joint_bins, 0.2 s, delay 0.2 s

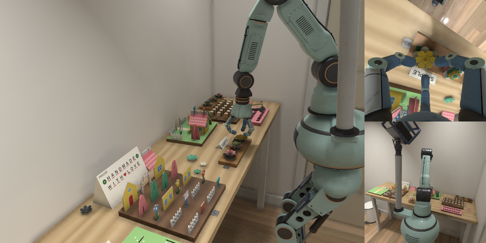R joints -19 26 136 -12 11 -57, 299 113 54, 1 0 -100, 3 100 0, 40, tips 0 -28 132, 24 14 132, -24 14 133. Torso joints 291. Base. Camera -3 1241 616, 43 -81 -39, -89 -45 -5

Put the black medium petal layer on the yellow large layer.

127 123 106 136 157 146 68 128 127 129 130 129 129 126 129 129 128 128 128 128
